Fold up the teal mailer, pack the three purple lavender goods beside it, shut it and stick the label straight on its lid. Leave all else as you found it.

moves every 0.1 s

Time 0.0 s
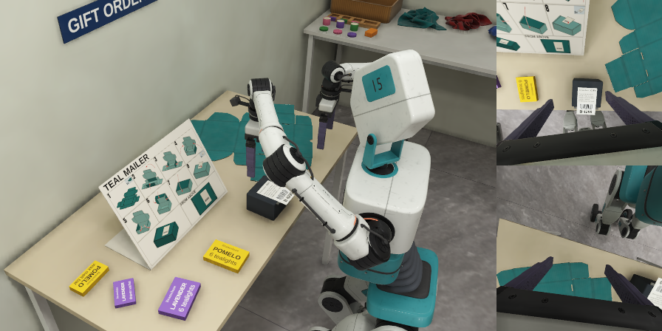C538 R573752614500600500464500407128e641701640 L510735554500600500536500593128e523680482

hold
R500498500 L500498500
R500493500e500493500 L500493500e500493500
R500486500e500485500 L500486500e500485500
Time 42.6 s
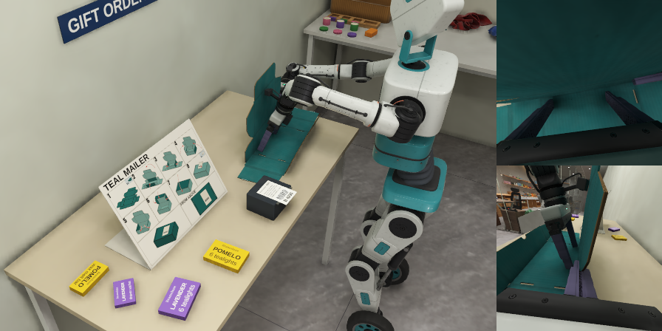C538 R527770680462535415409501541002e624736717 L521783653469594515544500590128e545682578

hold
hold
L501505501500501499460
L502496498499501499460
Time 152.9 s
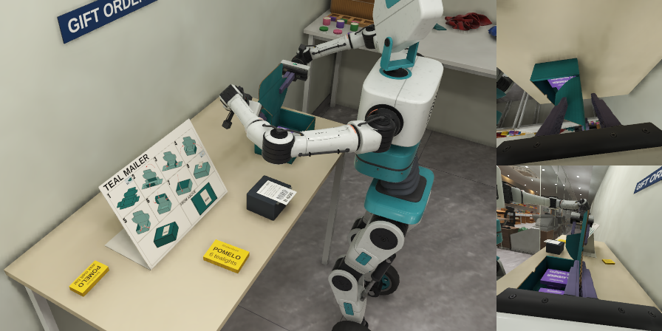C538 R533739680453517413412497547003e633700725 L509741632532571563411500545059e522695522

L517499525500503500475
L512500526
L506501527501500500460
L499500519501499500460
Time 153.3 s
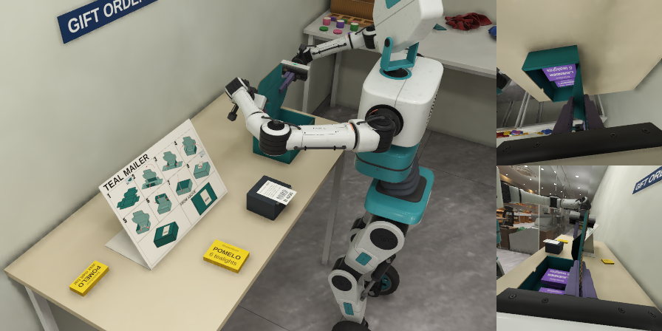C538 R533739680453517414412497548003e634700725 L515741644534571562412500548013e520694531

L494500509500499500477
L496500504
L496500504
hold
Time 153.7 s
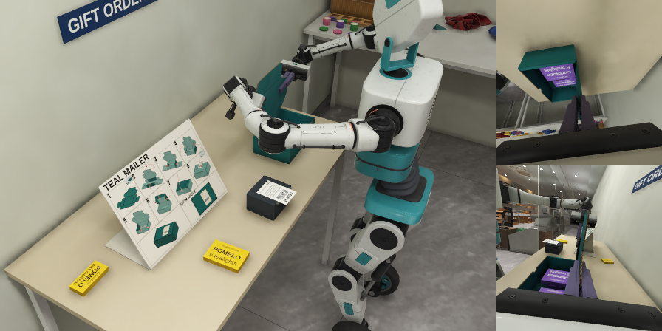C538 R533739681452517414413498548003e634700725 L514741645534571561413500549007e520695534

hold
hold
R498500498499499499528 L499500501500499500500
R498499502499500498500 L500500500
R506500516499500498500 L501500500499499500500
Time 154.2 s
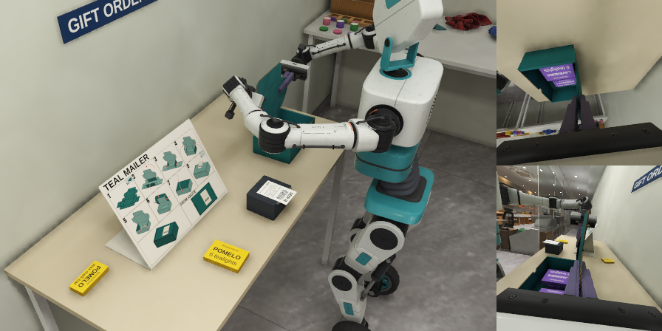C538 R532739681452517414412500548003e633700725 L513741645535571561413500549007e520695535

R515500531
R521501544
R525501553
R523499541
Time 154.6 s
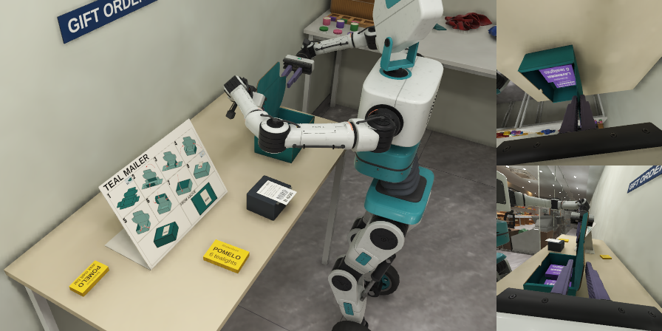C538 R540739696452517414413500548031e637701726 L514741645534571561413500548007e520695534

R517500538e498502499
R499501533e477506494
R480500524e458510487
R475500508
